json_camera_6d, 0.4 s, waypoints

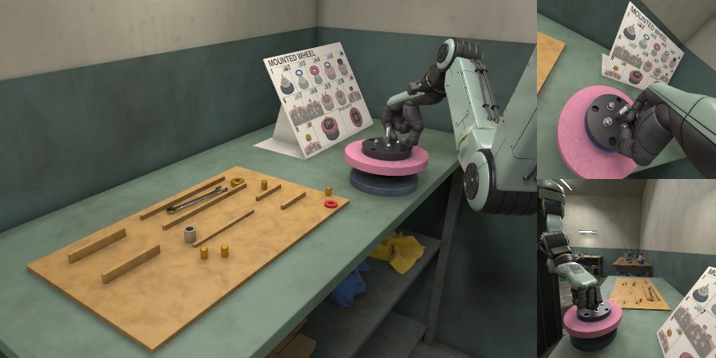R 319 -86 1149, -1 90 44, -39 -41 83, 5, tips 22 39 129, 24 74 131, 8 52 89, -14 48 79. Base. Camera 493, 0 -91 -41
{"arm": {"position": [0.319, -0.086, 1.149], "rotation": [-0.922, 0.161, -0.353, -0.388, -0.405, 0.828], "gripper": 0.005, "thumb": [0.022, 0.039, 0.129], "index": [0.024, 0.074, 0.131], "middle": [0.008, 0.052, 0.089], "ring": [-0.014, 0.048, 0.079]}, "base": [0.000, 0.000, 0.000]}

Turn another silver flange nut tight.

{"arm": {"position": [0.312, -0.133, 1.130], "rotation": [-0.903, 0.236, -0.360, -0.427, -0.379, 0.821], "gripper": 0.006, "thumb": [0.022, 0.038, 0.128], "index": [0.023, 0.074, 0.131], "middle": [0.008, 0.052, 0.089], "ring": [-0.014, 0.048, 0.079]}, "base": [0.000, 0.000, 0.000]}
